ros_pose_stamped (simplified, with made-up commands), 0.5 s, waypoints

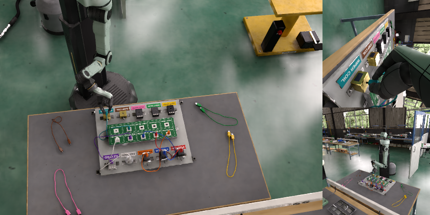R 405 -288 873, 56 -47 -69, 61 79 -4, 0, tips 20 42 148, 22 69 150, 8 54 75, -14 52 67. Base. Camera 1217 -895 2754, -27 40 -87, 74 67 8
pose: {position: {x: 0.4048, y: -0.2882, z: 0.8728}, orientation: {x: 0.290, y: 0.871, z: -0.147, w: 0.368}}
gripper: {position: 0.0004}
thumb: {thumb_x: 0.0196, thumb_y: 0.0420, thumb_z: 0.1484}
index: {index_x: 0.0215, index_y: 0.0691, index_z: 0.1499}
middle: {middle_x: 0.0081, middle_y: 0.0538, middle_z: 0.0754}
ring: {ring_x: -0.0137, ring_y: 0.0519, ring_z: 0.0674}
base: {forward: 0.0000, left: 0.0000, turn_left: 0.000}

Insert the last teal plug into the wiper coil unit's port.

pose: {position: {x: 0.4104, y: -0.2903, z: 0.8722}, orientation: {x: 0.290, y: 0.872, z: -0.147, w: 0.367}}
gripper: {position: 0.0000}
thumb: {thumb_x: 0.0231, thumb_y: 0.0582, thumb_z: 0.1430}
index: {index_x: 0.0245, index_y: 0.0511, index_z: 0.1439}
middle: {middle_x: 0.0081, middle_y: 0.0538, middle_z: 0.0753}
ring: {ring_x: -0.0137, ring_y: 0.0519, ring_z: 0.0673}
base: {forward: -0.0001, left: 0.0000, turn_left: 0.000}
